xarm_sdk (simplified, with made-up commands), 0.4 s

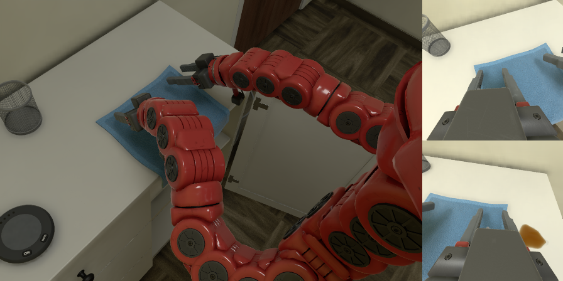R 631 369 858, 52 58 -63, 75 -66 0, 44. L 514 490 863, 61 36 -71, 51 -86 0, 44. Camera -32 446 1584, 53 -16 -83, -11 -99 12
right.set_servo_cartesian([630.7, 369.2, 858.1, 179.9, -51.1, 48.6])
right.set_gripper_position(467)
left.set_servo_cartesian([514.3, 489.5, 863.0, -180.0, -45.0, 30.7])
left.set_gripper_position(467)

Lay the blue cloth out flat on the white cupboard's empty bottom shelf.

right.set_servo_cartesian([636.9, 373.8, 851.3, 179.9, -51.0, 49.2])
left.set_servo_cartesian([517.4, 495.0, 854.4, -180.0, -45.0, 30.7])
